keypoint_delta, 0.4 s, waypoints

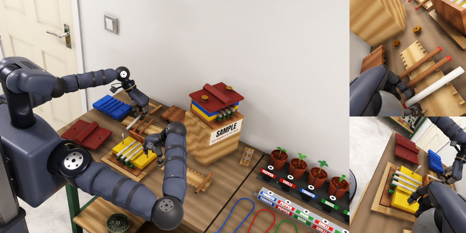R -16 1020 1063, 0 100 -1, -65 1 76, 47, tips 15 4 124, 15 89 125, 6 43 74, -9 40 66, -21 39 59. L -98 1125 1464, 0 100 0, -89 0 46, 9, tips 16 -30 124, 15 -63 125, 6 -44 74, -10 -40 66, -22 -39 60. Base. Camera 1153, 4 61 79, 100 -7 0

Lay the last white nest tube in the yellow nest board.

R500500500496500503502500497t500500500i500500500m500500499r500500500l500500500 L500500500506500497494500503t499495500i500506500m500500500r500500500l500500500 B500500500
